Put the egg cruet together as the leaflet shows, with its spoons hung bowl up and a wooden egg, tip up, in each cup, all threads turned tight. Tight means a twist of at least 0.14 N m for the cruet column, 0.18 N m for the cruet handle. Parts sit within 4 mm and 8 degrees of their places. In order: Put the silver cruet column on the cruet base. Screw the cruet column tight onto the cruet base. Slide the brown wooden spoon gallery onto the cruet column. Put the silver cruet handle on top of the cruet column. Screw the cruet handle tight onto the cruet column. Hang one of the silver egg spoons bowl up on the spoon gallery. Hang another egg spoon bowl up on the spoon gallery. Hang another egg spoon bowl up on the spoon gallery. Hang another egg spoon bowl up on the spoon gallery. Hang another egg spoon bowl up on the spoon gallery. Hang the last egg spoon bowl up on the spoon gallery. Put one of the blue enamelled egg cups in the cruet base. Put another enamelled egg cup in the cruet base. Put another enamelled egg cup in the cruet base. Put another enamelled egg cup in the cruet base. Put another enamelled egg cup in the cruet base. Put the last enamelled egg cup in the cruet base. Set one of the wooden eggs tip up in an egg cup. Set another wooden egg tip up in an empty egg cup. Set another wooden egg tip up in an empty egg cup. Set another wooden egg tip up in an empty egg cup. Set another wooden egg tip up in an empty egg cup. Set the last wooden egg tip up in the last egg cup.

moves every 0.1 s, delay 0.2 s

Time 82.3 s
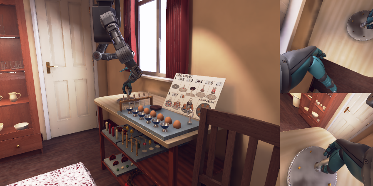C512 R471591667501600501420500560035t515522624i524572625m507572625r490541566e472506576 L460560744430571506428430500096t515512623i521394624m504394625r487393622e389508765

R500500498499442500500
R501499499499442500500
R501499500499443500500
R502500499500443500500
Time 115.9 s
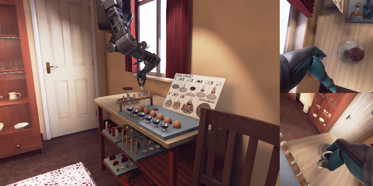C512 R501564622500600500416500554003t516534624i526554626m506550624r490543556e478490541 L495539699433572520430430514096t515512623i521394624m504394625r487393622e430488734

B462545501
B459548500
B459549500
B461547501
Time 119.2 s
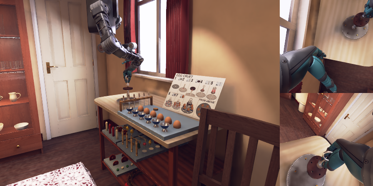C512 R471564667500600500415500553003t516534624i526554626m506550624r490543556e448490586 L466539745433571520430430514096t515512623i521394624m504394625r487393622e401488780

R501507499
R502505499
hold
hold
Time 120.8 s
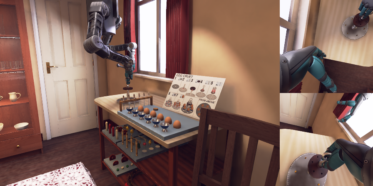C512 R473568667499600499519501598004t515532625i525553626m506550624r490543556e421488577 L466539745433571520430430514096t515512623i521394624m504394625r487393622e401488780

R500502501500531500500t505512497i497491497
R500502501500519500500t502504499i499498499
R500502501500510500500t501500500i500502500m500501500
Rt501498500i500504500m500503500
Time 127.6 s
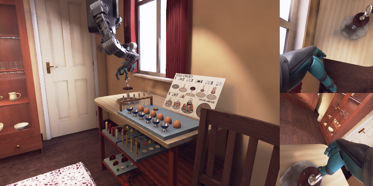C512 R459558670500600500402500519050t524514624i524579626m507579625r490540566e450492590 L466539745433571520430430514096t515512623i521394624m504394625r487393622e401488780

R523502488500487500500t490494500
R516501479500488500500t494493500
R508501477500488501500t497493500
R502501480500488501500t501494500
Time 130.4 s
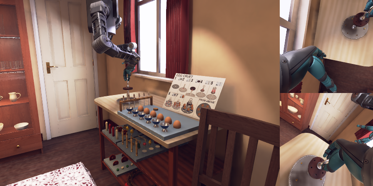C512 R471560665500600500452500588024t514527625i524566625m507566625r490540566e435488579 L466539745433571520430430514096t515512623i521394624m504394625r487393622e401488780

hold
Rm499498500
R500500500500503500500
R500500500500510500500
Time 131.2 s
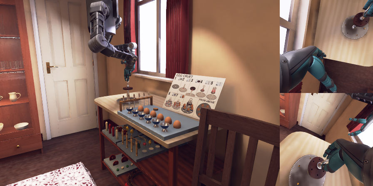C512 R471560666500600500474500597023t515528624i524566625m506566625r490540566e429487576 L466539745433571520430430514096t515512623i521394624m504394625r487393622e401488780

R500500501500534499500
R501499501500534499500
R501499501500532499500
R502500501500526500500t501501499
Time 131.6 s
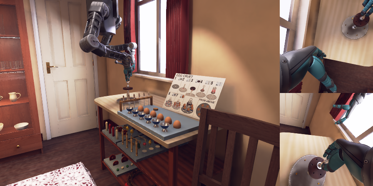C512 R471560666500600500523500597024t514527625i524566625m506566625r490540566e415487576 L466539745433571520430430514096t515512623i521394624m504394625r487393622e401488780

R501500500500518500500
R502500500500510499500
Rt503502499m499497499
hold
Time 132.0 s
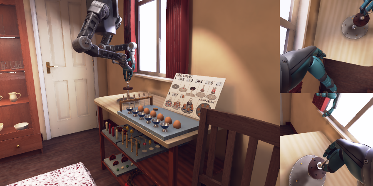C512 R471560667500600500553500585025t513526624i524566625m507567625r490540566e401488582 L466539745433571520430430514096t515512623i521394624m504394625r487393622e401488780

R501499499t504503500
Rt503501500i500499500m499498500
R501499499499505500500t502505499i500497499m500497499r500500499
R502499500499512500500t502509498i500495499m499495498r500500497
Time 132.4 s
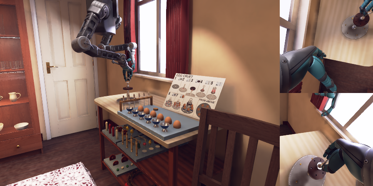C512 R471560667500600500554499584025t513526624i524566625m507566625r490540566e399488583 L466539745433571520430430514096t515512623i521394624m504394625r487393622e401488780

R502500500500516500500m499495498
R502500500500517500500t503507499i500498500r500500497
R502499499500512500500t503505499i500501500m499496499r500500497
Rt503502500i500502500m499497499
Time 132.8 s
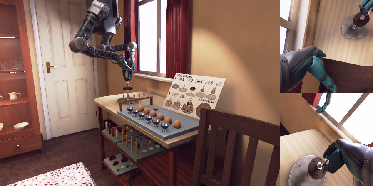C512 R471560667500600500565500576021t512528624i524561625m507566625r490540563e393488588 L465539745433571520430430514096t515512623i521394624m504394625r487393622e401488780

Rt504501500i500502500m499498499r500501498
Rt504500500i500502500
R501500499m499498499r500501500
R501500499499507500500r500500502
R501500499499514500500t503503500i500499500m499497499
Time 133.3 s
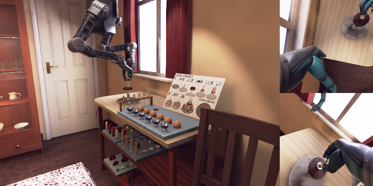C512 R471560667500600501572500569022t512528624i524563625m507567625r490541560e388489592 L466539745433571520430430514096t515512623i521394624m504394625r487393622e401488780

R501500499499513500500t504506499i500498500m499495499r500500499
Rt504507499i500497500r500500497
Rt505506499i500499500
Rt504503499m499496498r500501498
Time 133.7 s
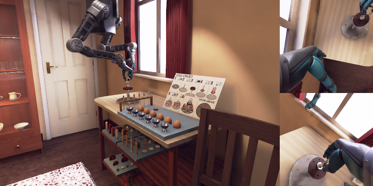C512 R471560667500600500581500559022t511528624i524563625m507567626r490541561e383488599 L465539746433571520430430514096t515512623i521394624m504394625r487393622e401488780

Rt504502500i500502500m499496499
R501500499500492500500t504500500i500503500m499498499r500500501
R501499499500481500500t504496501i500508501m499503500r500499505
R500499499500468500500t503492501i500510501m499507500r500499506e550499453
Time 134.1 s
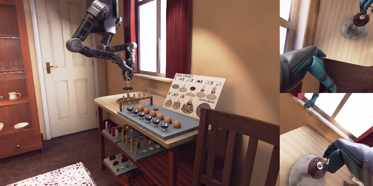C512 R471560667500600500581500559022t511528624i524563625m508567626r490542558e382488600 L466539745433571520430430514096t515512623i521394624m504394625r487393622e401488780

R499500499500458500500t502492501i500509501m499508500r500499506
R498501497500459500500i500505500
R499501496500467501500m500502500
R497501499501480502500
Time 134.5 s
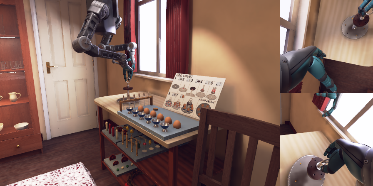C512 R471560667501600499545500589038t515521625i524573626m507574625r490541565e400488583 L466539745433571520430430514096t515512623i521394624m504394625r487393622e401488780

hold
hold
hold
R500495500
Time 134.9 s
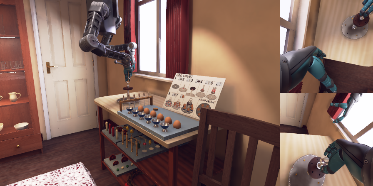C512 R471560666500600500523500597040t515519625i524574625m507575625r490540566e414486575 L466539745433571520430430514096t515512623i521394624m504394625r487393622e401488780

R500488500
R500478500
R500473500
R500475500
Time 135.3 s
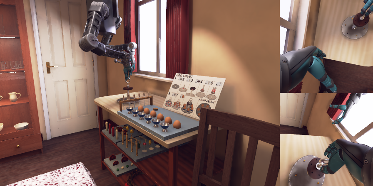C512 R471558666500600500522500597040t515519625i524574625m507575625r490540566e414486575 L466539745433571520430430514096t515512623i521394624m504394625r487393622e401488780

R500483500
R500492500
hold
R500500500
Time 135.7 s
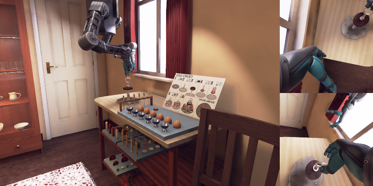C512 R471548666500600500522500597040t515519625i524574625m507575625r490540566e414483572 L466539745433571520430430514096t515512623i521394624m504394625r487393622e401488780

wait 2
Rt499496500i499505501m499495498
Rt499487501i497515502m498483487
Rt500477500i496522500m499470467
Rt500474498i494522498m501476459
Rt500481497i494516496m501489466
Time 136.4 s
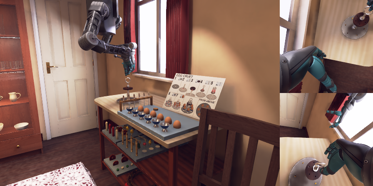C512 R471548666500600500523500597047t514511626i522585627m505562616r490540566e414483572 L466539745433571520430430514096t515512623i521394624m504394625r487393622e401488780

Rt500490498m501498486
Rm500499494
Rm500500497
hold
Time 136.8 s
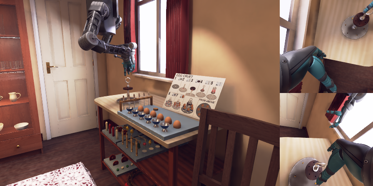C512 R471548666500600500523500597069t515488623i515602625m506543578r490540566e414483572 L466539745433571520430430514096t515512623i521394624m504394625r487393622e401488780

hold
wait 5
R503495499
R509490499500501500500t500511501i500495500
R521491497500504499500t500517501i500489500
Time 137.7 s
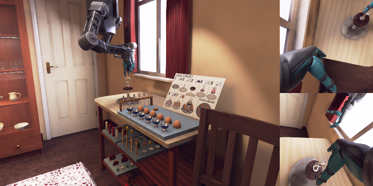C512 R471548666500600500523500597070t515488623i515601625m506544575r490540566e414483572 L466539745433571520430430514096t515512623i521394624m504394625r487393622e401488780

R532496495500507500500t500515501e509507507
R543503494500510500500t500513500i500495498
R550509493500512500500t500514500i500492499
R553512492500512500500t500513500i500488500
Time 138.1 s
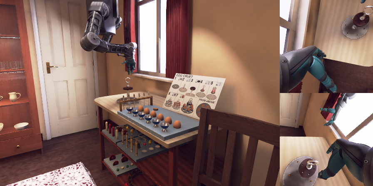C512 R481545664500600500529500596048t515504624i515590626m506544575r490540566e417484573 L466539745433571520430430514096t515512623i521394624m504394625r487393622e401488780

R553513492500513500500t500511500i500487500
R554513491499513499500t500509500i500488500
R552513489499513499500t500508500i500488500
R547512482500512499500t500508500i500489500
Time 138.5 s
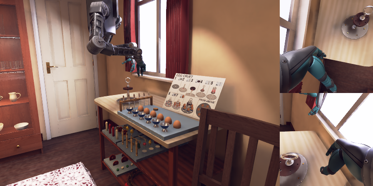C512 R503550661500600500546500589026t515519624i515577625m506544575r490540566e425490579 L466539745433571520430430514096t515512623i521394624m504394625r487393622e401488780

R538512473500512500500t500500499i500498500
R523513461500512500500t501506499i501494499m500500498r500500499
R509513452500513499500t500503500i500497500m500500499r500500501
R499514446499513499500t500502500r500500501
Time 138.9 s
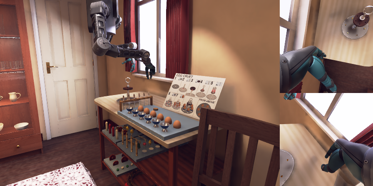C512 R520555651500600500561500579015t515526624i515567625m506544575r490540566e432492584 L466539745433571520430430514096t515512623i521394624m504394625r487393622e401488780

R495513446500513500500t500499500i499500500m500500501e478489483
R495513447500512500500t500505499i500494498m500500499r500500498
R493515448500512500500t500502500i500499500m500500501r500500499
R495518454499512500500t500503500i500496500m500501500
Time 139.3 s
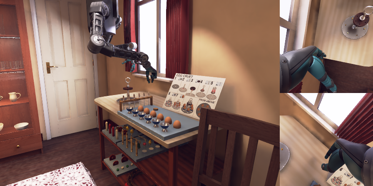C512 R520560629500600500575500566010t515529624i515564625m506543574r490540567e426488577 L466539745433571520430430514096t515512623i521394624m504394625r487393622e401488780

R496521463499510500500t500507498i501492498m500500498r500500498
R498519477500506500500t500501500i500499500m500500501r500500501
R498515488500503500500t499497501i499505501m500500501
R499509497t500495502
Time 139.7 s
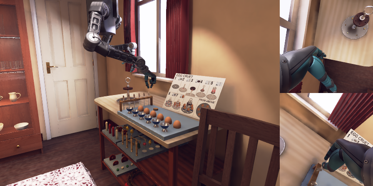C512 R518567613500600500583500555003t515533623i516558624m506544573r490540565e420484573 L466539745433571520430430514096t515512623i521394624m504394625r487393622e401488780

Rt500497501
hold
hold
R498502499
R496504498
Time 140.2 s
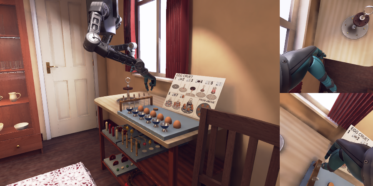C512 R517571610500600500585500553008t515530624i515562625m506544574r490540566e419485573 L466539745433571520430430514096t515512623i521394624m504394625r487393622e401488780

R496510497
R497515498t500505500i501496500
R499514499
R499509500t500505500i500495500
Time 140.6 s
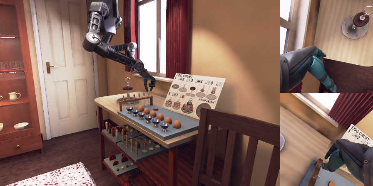C512 R516572610500600500585500553008t515530624i515562625m506544574r490540566e419485573 L466539745433571520430430514096t515512623i521394624m504394625r487393622e401488780

R500504500t500505500i500495500
Rt500504500i500495500
Rt500505500i501495500
Rt500503500
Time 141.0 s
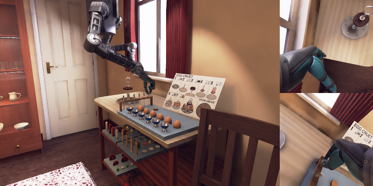C512 R516577609500600500585500553000t515535624i516558626m506544574r490540566e420486575 L466539745433571520430430514096t515512623i521394624m504394625r487393622e401488780

Rt500505498i501495498r500500499
Rt501509496i502490496m500500497r500500497
Rt501513495i502487495
Ri502488495m500500497r500500497
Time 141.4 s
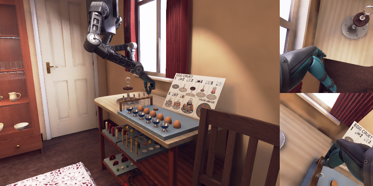C512 R516577609500600500585500553000t515538625i516555626m506544574r490540566e420486575 L466539745433571520430430514096t515512623i521394624m504394625r487393622e401488780

Ri502488495m500500497r500500497
R500494500t502512496m500500497
R500486500m500500497r500500497
R500473499
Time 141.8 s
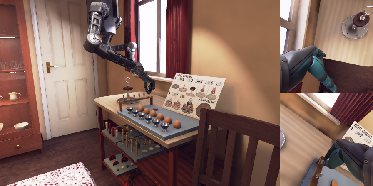C512 R516577609500600500585500553000t515539624i517554625m506544570r490540562e420486575 L466539745433571520430430514096t515512623i521394624m504394625r487393622e401488780

R500462499m500500497r500501497
R501452500500501500500
R500450503m500500497r500501498
R500456510500502500500
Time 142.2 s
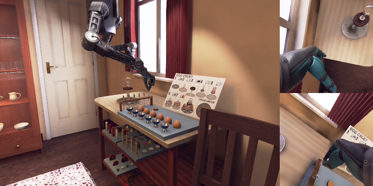C512 R516567609500600500585500553000t515539624i518554625m506544567r490541559e417482571 L466539745433571520430430514096t515512623i521394624m504394625r487393622e401488780

R499467519500503500500t502512496m500501498r500501498
R498480534500504500500e495515515
R495490546500504500500e495525525
R490495553501504500500e493527531
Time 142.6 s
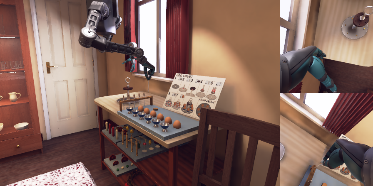C512 R515549613500600500586500550000t515539624i518554625m506544564r490542557e414478567 L466539745433571520430430514096t515512623i521394624m504394625r487393622e401488780

R483496551500504500500
R471497542500504500500
R459498533500504500500
R451498523500505500500
